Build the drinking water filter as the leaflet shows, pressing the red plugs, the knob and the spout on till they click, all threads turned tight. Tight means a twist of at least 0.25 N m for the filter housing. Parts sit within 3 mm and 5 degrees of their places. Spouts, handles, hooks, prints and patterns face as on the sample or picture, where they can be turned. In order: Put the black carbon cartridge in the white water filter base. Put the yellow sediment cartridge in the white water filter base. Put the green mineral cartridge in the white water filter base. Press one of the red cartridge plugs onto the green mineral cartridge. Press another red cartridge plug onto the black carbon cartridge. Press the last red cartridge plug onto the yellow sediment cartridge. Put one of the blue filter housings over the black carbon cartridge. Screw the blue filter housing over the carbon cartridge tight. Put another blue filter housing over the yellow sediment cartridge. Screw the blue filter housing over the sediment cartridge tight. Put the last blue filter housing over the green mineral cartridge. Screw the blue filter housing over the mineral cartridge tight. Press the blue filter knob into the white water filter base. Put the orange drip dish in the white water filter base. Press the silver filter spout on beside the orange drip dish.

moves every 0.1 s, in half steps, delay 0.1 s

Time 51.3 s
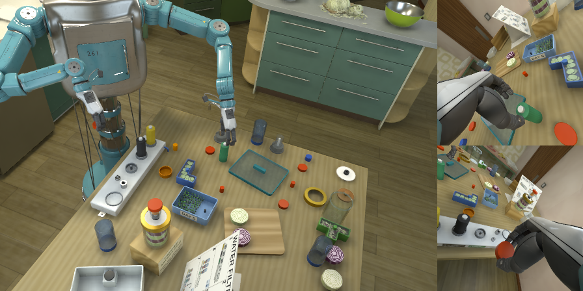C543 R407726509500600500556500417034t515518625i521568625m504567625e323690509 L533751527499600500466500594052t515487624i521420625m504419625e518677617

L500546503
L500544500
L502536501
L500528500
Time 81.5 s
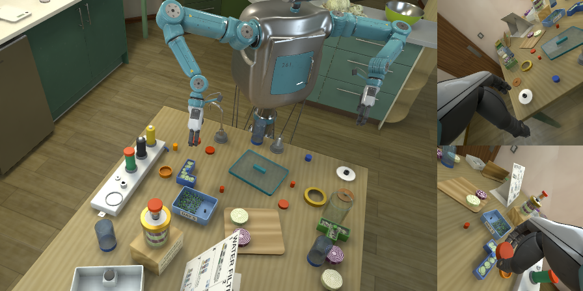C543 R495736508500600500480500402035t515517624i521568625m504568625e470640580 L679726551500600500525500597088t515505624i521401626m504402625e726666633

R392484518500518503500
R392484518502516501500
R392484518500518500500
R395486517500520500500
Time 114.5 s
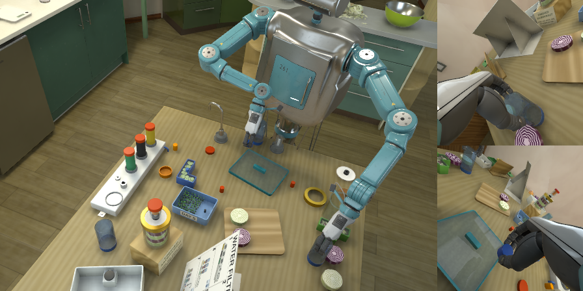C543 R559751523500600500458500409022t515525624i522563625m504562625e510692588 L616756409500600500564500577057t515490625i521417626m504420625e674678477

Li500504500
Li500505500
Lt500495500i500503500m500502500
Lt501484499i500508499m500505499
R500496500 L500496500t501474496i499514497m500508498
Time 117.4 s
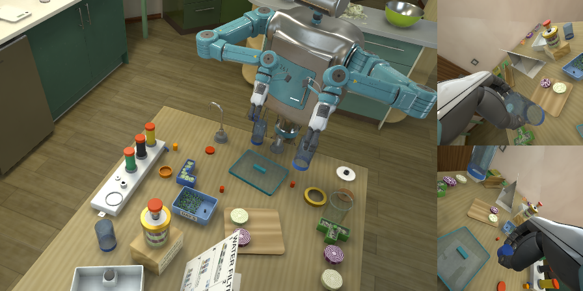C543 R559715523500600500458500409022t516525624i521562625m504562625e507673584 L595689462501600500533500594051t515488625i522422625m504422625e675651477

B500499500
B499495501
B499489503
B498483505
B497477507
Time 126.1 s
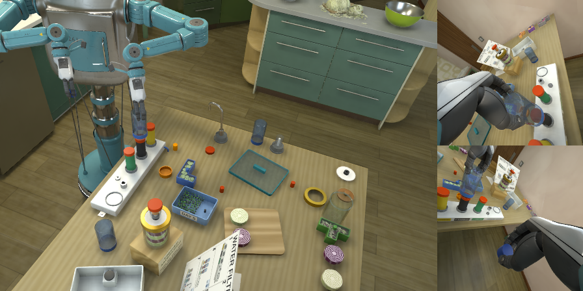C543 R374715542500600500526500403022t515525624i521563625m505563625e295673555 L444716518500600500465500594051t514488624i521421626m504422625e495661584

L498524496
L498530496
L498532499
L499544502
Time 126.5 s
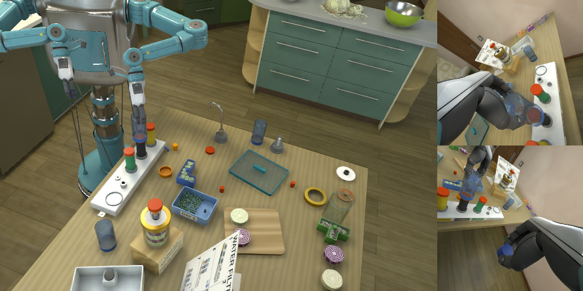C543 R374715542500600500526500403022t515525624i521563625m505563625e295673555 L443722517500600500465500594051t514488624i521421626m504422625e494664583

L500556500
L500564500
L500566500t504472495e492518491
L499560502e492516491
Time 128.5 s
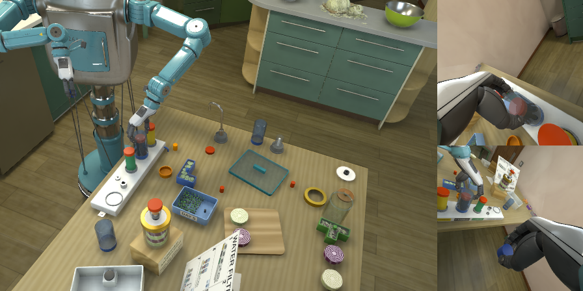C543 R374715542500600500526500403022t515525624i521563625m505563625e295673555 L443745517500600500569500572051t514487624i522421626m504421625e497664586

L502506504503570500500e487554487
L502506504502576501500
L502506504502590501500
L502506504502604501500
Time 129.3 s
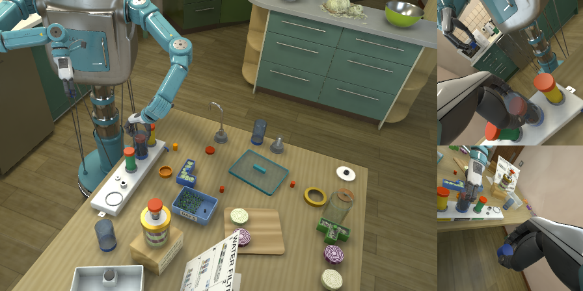C543 R374715542500600500526500403022t515525624i521563625m505563625e295673555 L444745517500600499582500443051t515487624i522421625m504421625e476678566

L503506502503614500500
L503506502501612498500
L503504502501578498500
hold
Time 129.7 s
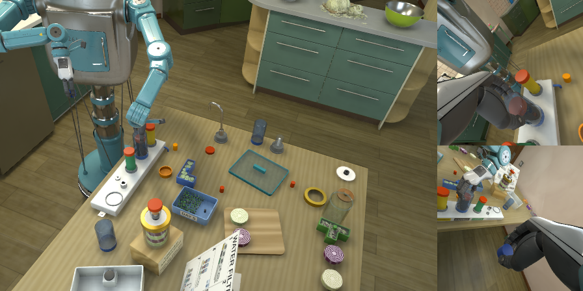C543 R374715542500600500526500403022t515525624i521563625m505563625e295673555 L444745517500600500524500403051t516488624i522421625m504422625e460677557

hold
hold
Lt502476496i499515498m500508499
L503502502502498501500t501490499i499506499m500503499
Lt500501500i500499500m500499500
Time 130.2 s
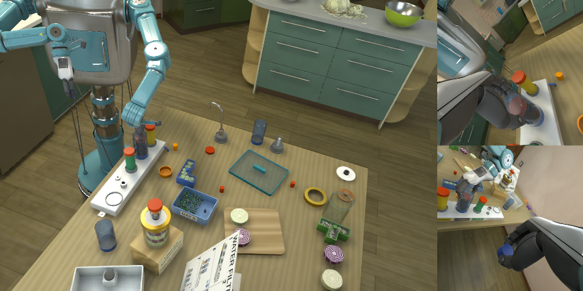C543 R374715542500600500526500403022t515525624i521563625m505563625e295673555 L444745517500600500521500402052t515488624i521421625m504422625e459677557

hold
Lt501501500i501498500m500498500
L502502501501492498500t501501500i500498500m500498500
L500502503500454500500t501504500i500496500m500495500e527496508
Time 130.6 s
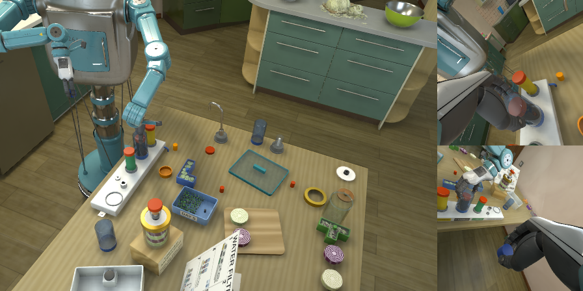C543 R374715542500600500526500403022t515525624i521563625m505563625e295673555 L444746518500600500524500403057t515491624i522419625m504419625e459677557

L500500503500414500500t501504500i500495500m500494500
L502498501500394500500i500496500
L499498502499390502500t499500500
L497498500499390502500e597492568
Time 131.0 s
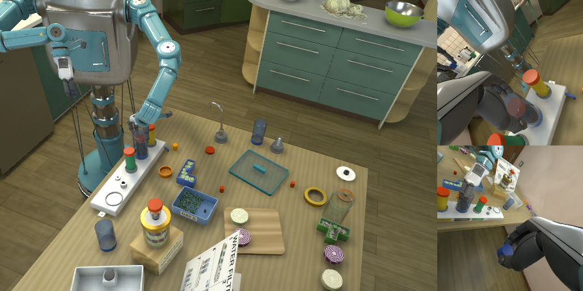C543 R374715542500600500526500403022t515525624i521563625m505563625e295673555 L444746518501600500581499441065t516494624i522414625m504414625e475677565

L497498500500388503500
L498496499499388502500t500499500
L498496499499392502500e569476571
L497498500499404502500
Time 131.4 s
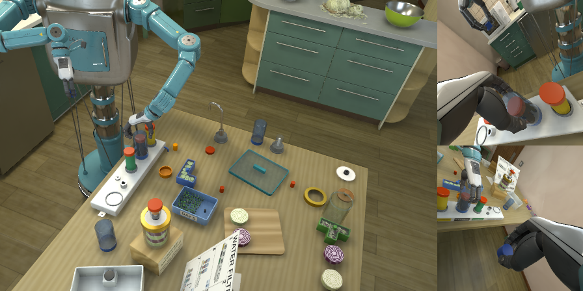C543 R374715543500600500526500403022t515525624i521563625m505563625e295673555 L444746518502600501599498517064t515493624i522414625m504414625e492674580

L498498499499416502500
L498498499499424502500e525466532
L497498500499432502500
L497498500499442502500
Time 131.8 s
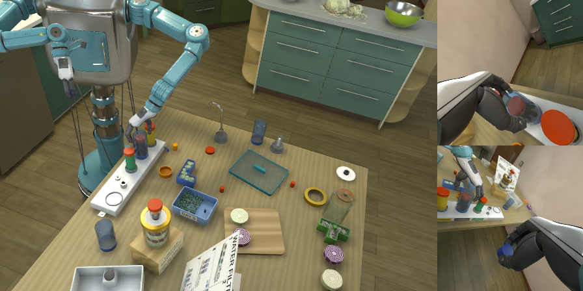C543 R374715542500600500526500403022t515525624i521563625m505563625e295673555 L444746518501600501578499563064t515493624i522414625m504414625e496669586

L500498500499446502500
L500500500500444500500
L498500499500436500500
Rm500494498 L500500497500428500500e495514494
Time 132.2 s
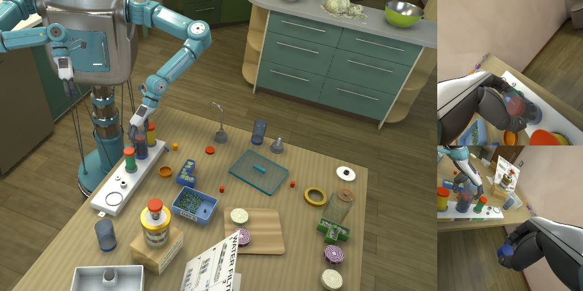C543 R374715542500600500526500403022t515525624i521563625m505563625e295673555 L443746518501600501540499592064t515493624i522414625m504414625e498668589

L501500496499422502500
L501498496497410500500
L500500497498396499500e464524452
L500498497500390500500
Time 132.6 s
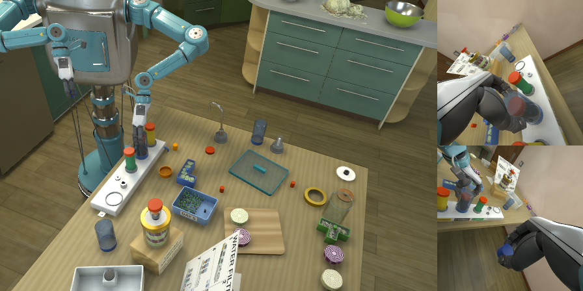C543 R374715543500600500526500403022t516525624i521563625m504562625e295673555 L443746518500600500476500597064t515493624i522414625m504414625e493672583

L500500497500390500500e437522431
L501502498501390498500
L501500498501400498500
L499500502501438498500
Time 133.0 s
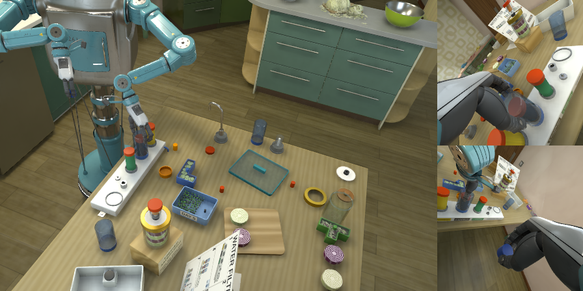C543 R374715542500600500526500403022t516525624i521563625m504562625e295673555 L444745517500600500420500559064t515493624i522414625m504414625e484676572

hold
L502500501
hold
L500500500500500500500
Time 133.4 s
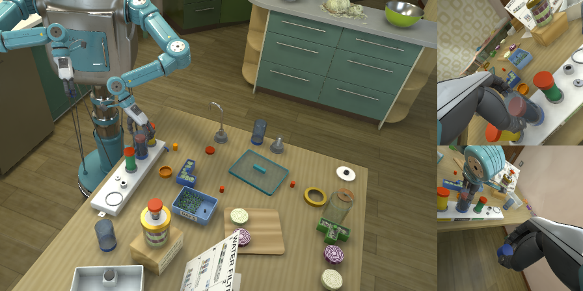C543 R374715543500600500526500403022t516525624i521563625m504562625e295673555 L444745517500600500410500544064t515493624i522414625m504414625e479679568

Lt500499500i499501500m500501500
L500500500500502500500t500494500i499506500m500506500
L500502500500506500500t500489500i500511500m500511500
L500502500500510500500t500493500i500504500m500502500
L500500500500510500500t501485498i500509499m500503499
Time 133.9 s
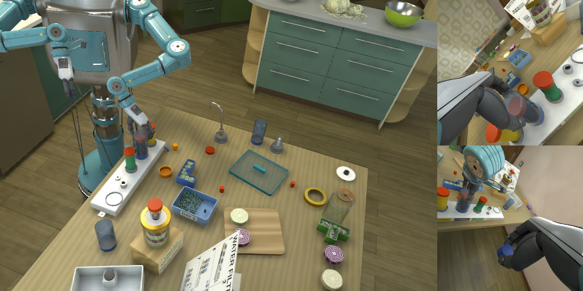C543 R374715542500600500526500403022t516525624i521563625m504562625e295673555 L444746517500600500411500546054t515488624i521419626m504420625e479678569

L500500500500534500500t502475496i500515498m501505499e522484514
L500500500500574500500t502475496i500516498m501507499
L500500500500600500500t502473495i499519497m500510498
L500500500502608501500m500510498
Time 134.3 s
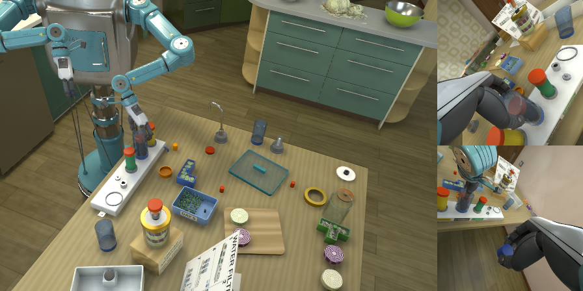C543 R374715542500600500526500403022t516525624i521563625m504562625e295673555 L444746517500600500434500576051t515486624i521419625m504420625e488675576

L497500500502608501500e557474564
L498502503500608503500
L498502503500598503500e531472542
L498502503502582501500
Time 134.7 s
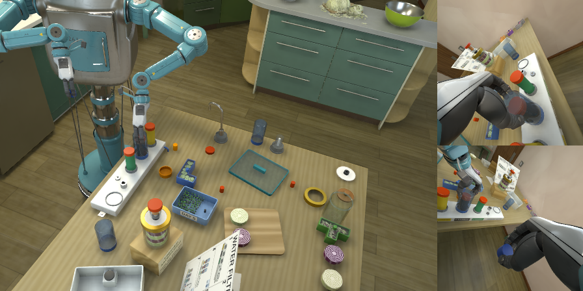C543 R374715542500600500526500403022t516525624i521563625m504562625e295673555 L444746517500600500507499600051t515486624i520419625m504420625e497669587

L496502505502572501500e505470504
L496502505502566501500
L498502503502558501500
L498500503502552501500
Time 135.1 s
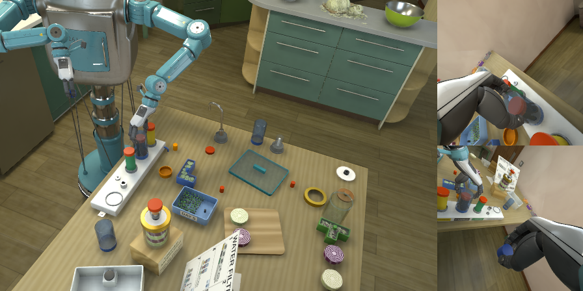C543 R374715542500600500526500403022t516525624i521563625m504562625e295673555 L444746517501600500551500586051t514486624i520419625m503420625e497665588

L498502503500550500500e496516495
L498502503503556500500e495536496
L499500504503568500500e489550489
L499502504502580501500
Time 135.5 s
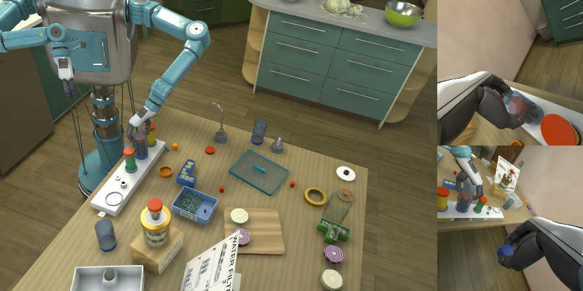C543 R374715542500600500526500403022t516525624i521563625m504562625e295673555 L444746517501600500584499555051t514486624i520419625m503420625e496670585

L498502506502590501500
L498502506503600500500
Rt500515496m500494497 L499502504503608500500
L499502504503610500500
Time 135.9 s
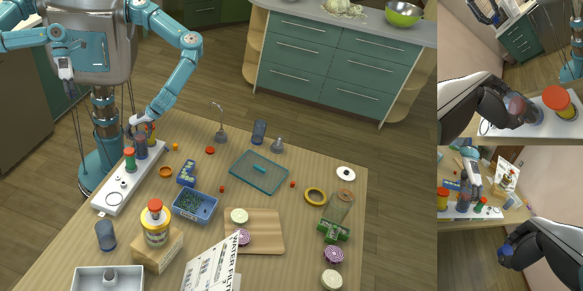C543 R374715542500600500526500403022t516525624i521563625m504562625e295673555 L444746517500600499600500491051t514486624i520419625m503420625e485677574

L501502506501610498500
L501502506501610498500e403498432
L501500506501610498500t505473494m501509498
L502500504502610497500
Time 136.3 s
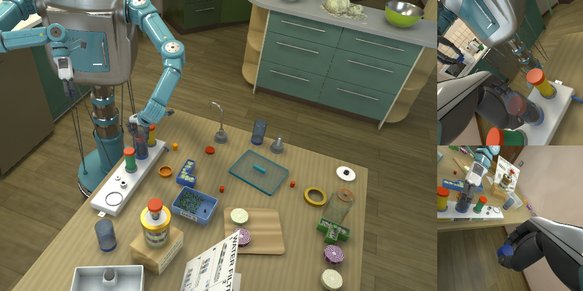C543 R374715542500600500526500403022t515525624i521563625m504562625e295673555 L444746517499600499563500422051t513487624i520420625m503421625e466677560

L502500504502582497500
L502500504502538497500
hold
L505500504501502498500
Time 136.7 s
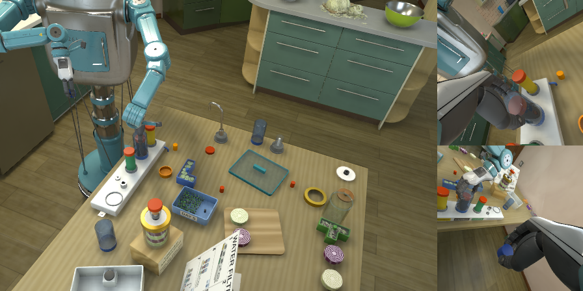C543 R374715542500600500526500403022t515525624i521563625m504562625e295673555 L443746517499600500521500402051t516487624i520421625m504422625e459678557

hold
hold
Lt502473495i500516497m500506499
L504500505502496497500t501487498i500508499m500503499
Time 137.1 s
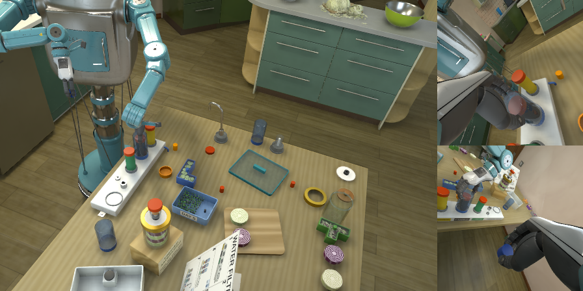C543 R374715542500600500526500403022t515525624i521563625m504562625e295673555 L443746517499600500520500402051t515487624i520421625m504422625e459678557

Lt501500500i500499500m501500500
L503500502501496498500t501501500m500499500
L503500502t501500500i500498500m500498500
Lt501501500i500498500m500497500
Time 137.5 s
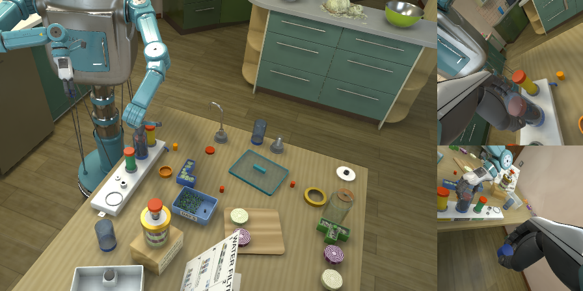C543 R374715542500600500526500403022t515525624i521563625m504562625e295673555 L444746518499600500522500403056t515491624i521419625m504420625e459678557

L502500501500492497500t501502500i500496500m500496500
L500500503500456497500t501504500i500495500m500495500e529496512
L500500503500416500500t501503500m500496500
L502500501500394500500t500501500
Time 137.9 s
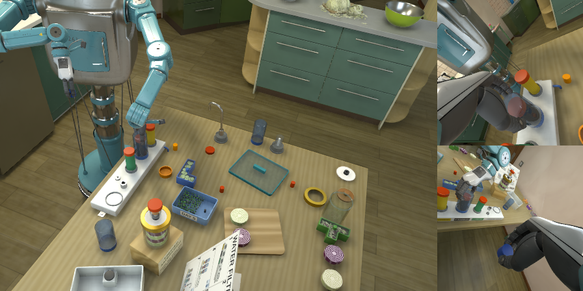C543 R374715542500600500526500403022t515525624i521563625m504562625e295673555 L444746518501600500543500409063t515494624i521415625m504416625e461677558

L500500500500390500500t500499500e592496554
L498498499499388502500
L497498500499388502500
L497498500499388502500e582482577
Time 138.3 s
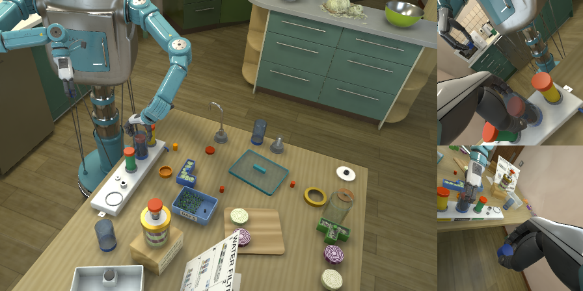C543 R374715542500600500526500403022t515525624i521563625m504562625e295673555 L444746518501600500595499468064t516494624i521414625m504414625e480677569

L498498499499392502500
L498498499499404502500
L497500500499416502500e535468543
L498498499499424502500
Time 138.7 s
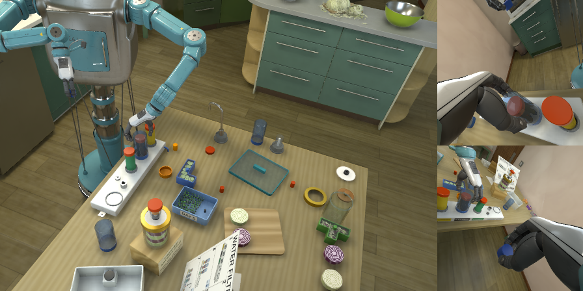C543 R374715543500600500526500403022t515525624i521563625m504562625e295673555 L444746518501600501592499540064t516493624i521414625m504414625e494673583

L498498499499434502500
L497498500499442502500
L497500500500444500500
L498500499502444501500e504498505
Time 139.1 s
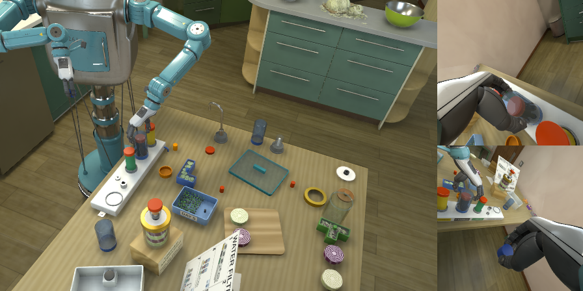C543 R374715542500600500526500403022t515525624i521563625m504562625e295673555 L443746518501600500559499580064t516493624i521414625m504414625e498667588

L498500499500436500500
L501500498500430500500
L501498496497422500500
L501498496498408499500e477520467
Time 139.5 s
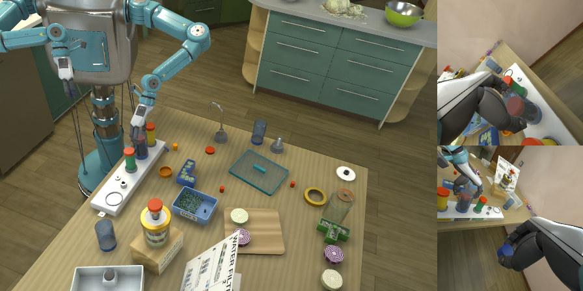C543 R374715542500600500526500403022t515525624i521563625m504562625e295673555 L443746518500600501521499598064t516493624i521414625m504414625e498669588

L500500497498396499500
L500500497500392500500e448522437
L500500497500390500500
L501500498498388499500
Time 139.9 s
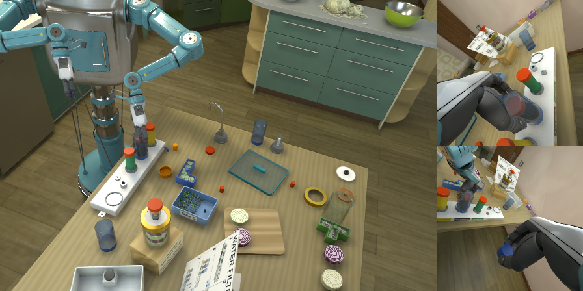C543 R374715542500600500526500403022t515525624i521563625m504562625e295673555 L443746517499600500440499580064t516493624i521414625m504414625e487675576

Rm500495498 L502502501501400498500e435520444
L500502500501440498500
L500498500501478498500
L502500501
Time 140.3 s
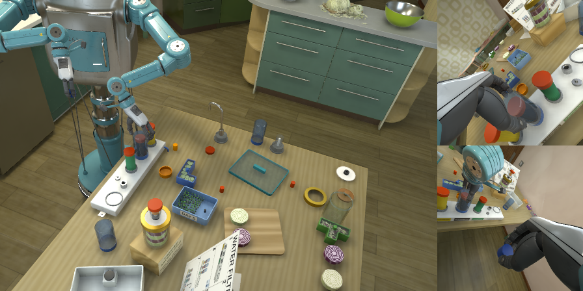C543 R374715542500600500526500403022t515525624i521563625m504562625e295673555 L443746517500600500410500544064t516493624i521414625m504414625e479678568

hold
Lt500495500i501503500m500503500
L498500499500504500500t500490500i501509500m500509500
L500500500500508500500t500496500i500502500m500501500
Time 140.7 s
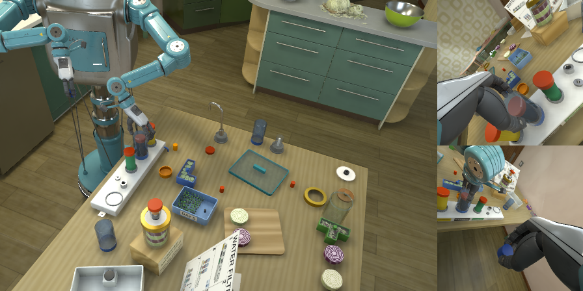C543 R374715542500600500526500403022t515525624i521563625m504562625e295673555 L444746517500600500410500544060t516491624i521416625m504416625e478678568

L500500500500510500500t500488500i500507500m500503500
L500500500500520500500t501479497i499513499m501505499
L500500500500554500500t501474495i499517497m501508498
L500500500500588500500
